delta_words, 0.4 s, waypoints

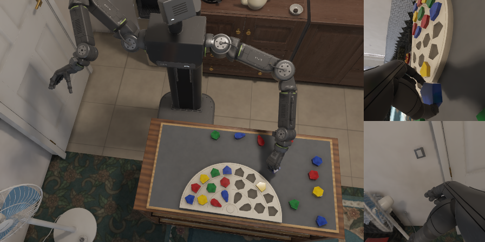R -579 1102 659, -21 53 -82, -96 6 28, 81, tips 13 -10 103, 18 89 104, 3 90 105, -11 90 102, -24 88 86. L 392 1486 402, 30 87 -38, 79 -1 61, 25, tips 13 -13 104, 13 -65 105, 5 -36 54, -8 -33 50, -18 -33 44. Base. Camera 1570, -4 91 41, 100 5 0

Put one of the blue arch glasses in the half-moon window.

R right 0 tipaway 0 L left 101 up 1 near 5 cw 32 tipleft 1 close 14t500489499i501512498m500499499r500500499l500499499 B500500500
